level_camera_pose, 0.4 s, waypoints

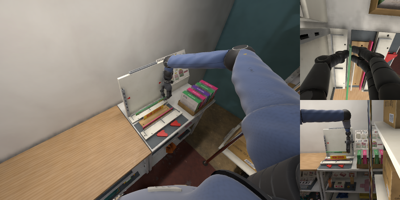R 144 767 776, -2 100 -6, 61 -4 -79, 1, tips 0 -12 176, 15 11 178, -15 11 178. Base. Camera 1749, 0 72 69, 100 0 0
R536692444498600494561496421001t500500500i500500500m500500500 B500500500

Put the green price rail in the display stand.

R533705447499600497561498421000t500521489i500483493m500482491
